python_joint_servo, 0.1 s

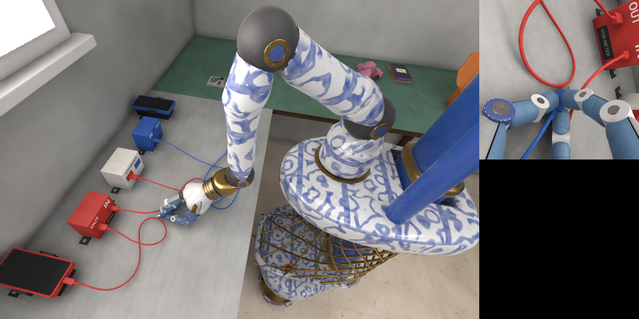R joints -23 50 4 131 4 -57 56, 531 221 820, 76 33 -56, 60 -68 42, 6, tips 0 -9 145, 9 6 147, -10 8 146. Torso joints 537. Base. Camera 297 497 1447, 9 -64 -76, -98 -19 5
arm.servo_j([-0.398, 0.873, 0.062, 2.285, 0.063, -0.990, 0.981])
arm.gripper.move(0.006)
arm.move_thumb(0.000, -0.009, 0.145)
arm.move_index(0.009, 0.006, 0.147)
arm.move_middle(-0.010, 0.008, 0.146)
torso.move(0.537)
base.move(0.000, 0.000, 0.000)

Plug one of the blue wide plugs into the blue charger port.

arm.servo_j([-0.373, 0.743, 0.070, 2.335, 0.071, -0.879, 0.994])
arm.gripper.move(0.000)
arm.move_thumb(0.000, -0.002, 0.141)
arm.move_index(0.006, 0.003, 0.146)
arm.move_middle(-0.003, 0.001, 0.142)
